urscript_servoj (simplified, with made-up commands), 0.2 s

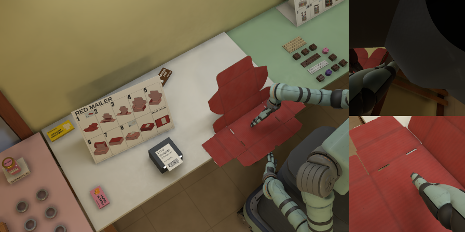R joints 31 15 -38 96 86 -113 82, 333 6 836, -70 22 -68, 71 34 -61, 24, tips 46 88 62, 22 119 83, 7 129 84. L joints -34 13 -20 114 60 -35 -70, 221 123 726, 38 -9 -92, -53 79 -30, 24, tips 46 -87 62, 22 -120 81, 4 -128 86. Torso joints 297. Base. Camera 6 855 2404, 38 -31 -87, -66 -76 -1
right: servoj([0.5333, 0.2595, -0.6697, 1.6758, 1.5004, -1.9647, 1.4367])
right: rq_move(179)
right: set_thumb([0.046, 0.088, 0.062])
right: set_index([0.022, 0.119, 0.083])
right: set_middle([0.007, 0.129, 0.084])
left: servoj([-0.6013, 0.2310, -0.3497, 1.9880, 1.0454, -0.6110, -1.2256])
left: rq_move(178)
left: set_thumb([0.046, -0.087, 0.062])
left: set_index([0.022, -0.120, 0.081])
left: set_middle([0.004, -0.128, 0.086])
set_torso([0.297])
set_base([0.000, 0.000, 0.0000])

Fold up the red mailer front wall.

right: servoj([0.5501, 0.2549, -0.6742, 1.6279, 1.5422, -1.9862, 1.4498])
right: set_index([0.023, 0.121, 0.081])
right: set_middle([-0.009, 0.129, 0.084])
left: servoj([-0.6142, 0.2259, -0.3397, 2.0796, 0.9761, -0.7045, -1.0496])
left: set_thumb([0.047, -0.087, 0.062])
set_torso([0.296])
set_base([0.000, 0.000, -0.0001])
